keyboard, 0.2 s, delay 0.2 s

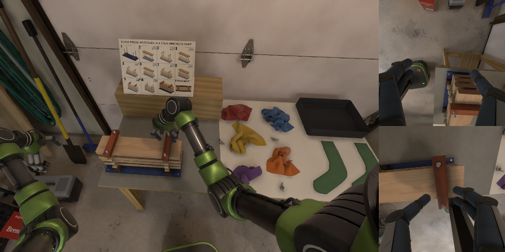R -108 721 478, 0 100 1, 100 0 -7, 44, tips 0 -31 146, 12 30 147, -12 30 147. L -606 726 389, 0 100 0, 8 0 100, 112, tips 0 66 145, 12 -64 146, -12 -64 147. Base. Camera 977, 0 79 61, 100 0 0

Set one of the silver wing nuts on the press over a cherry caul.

R> a1 L> x1
